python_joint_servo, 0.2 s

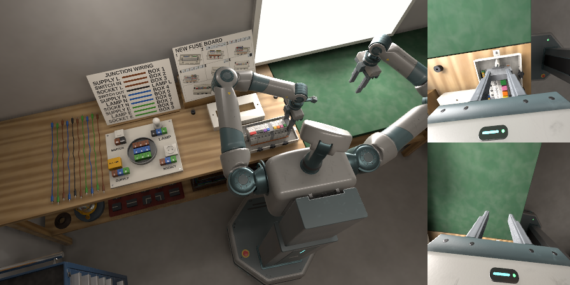R joints 106 70 -83 113 -76 108 -49, 486 -432 238, 0 0 -100, -100 -7 0, 56. L joints 102 2 -100 112 -83 76 22, 428 -105 85, 1 0 -100, -100 -7 -1, 44. Torso joints 618. Base. Camera -301 381 1408, 46 -6 -88, -18 -98 -3
right.servo_j([1.859, 1.229, -1.449, 1.975, -1.325, 1.892, -0.848])
right.gripper.move(0.056)
left.servo_j([1.787, 0.032, -1.749, 1.948, -1.443, 1.334, 0.380])
left.gripper.move(0.044)
torso.move(0.618)
base.move(0.000, 0.000, 0.000)

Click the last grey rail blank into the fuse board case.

right.servo_j([1.858, 1.228, -1.449, 1.973, -1.326, 1.892, -0.850])
left.servo_j([1.766, 0.028, -1.768, 1.947, -1.469, 1.322, 0.383])
left.gripper.move(0.034)
